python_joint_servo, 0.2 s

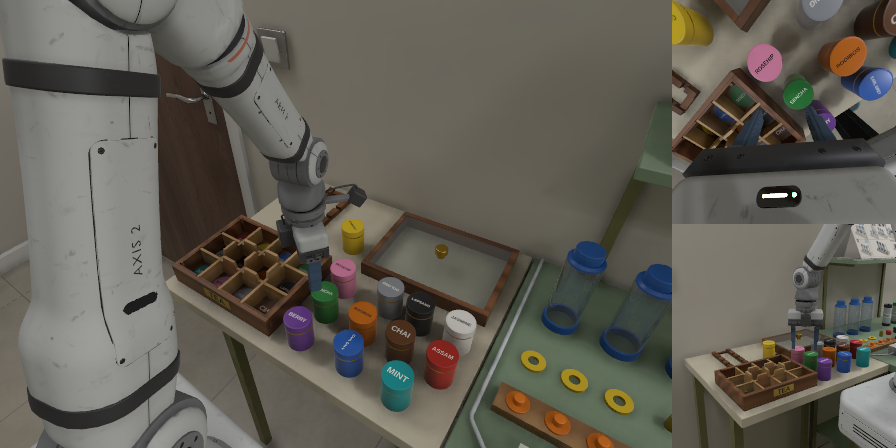R joints -16 16 130 1 34 50, 425 107 100, -1 1 -100, -57 -82 0, 62. Torso joints 524. Base. Camera 53 -271 627, 60 50 -63, 61 -79 -5
arm.servo_j([-0.279, 0.273, 2.278, 0.020, 0.596, 0.871])
arm.gripper.move(0.062)
torso.move(0.524)
base.move(0.000, 0.000, 0.000)

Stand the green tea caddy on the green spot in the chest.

arm.servo_j([-0.222, 0.279, 2.297, 0.002, 0.570, 0.937])
